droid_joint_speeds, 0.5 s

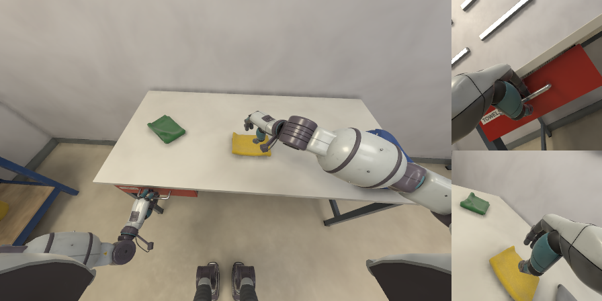R joints 54 57 -57 131 22 -57 51, 602 -118 981, 28 13 -95, 87 38 31, 45, tips 21 25 153, 30 90 155, 6 91 155. L joints 42 70 -106 108 -76 -76 142, 402 371 711, 70 -5 -71, -71 4 -70, 15, tips 21 -40 153, 30 -75 155, 6 -76 155. Torso joints 525. Base. Head 0 55. Camera 153 0 1489, 57 0 -82, 0 -100 0

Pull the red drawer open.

[0.00, 0.00, 0.00, 0.00, 0.00, 0.00, 0.00, 0.62, 0.000, 0.000, 0.000, 0.000, 0.000, 0.000, 0.000, 0.000, 0.000, 0.00, 0.00, 0.00, 0.00, 0.00, 0.00, 0.00, 1.00, 0.001, -0.014, 0.000, 0.000, 0.013, -0.001, 0.000, 0.017, 0.000, 0.000, 0.000, 0.000, 0.000, 0.00, 0.00]
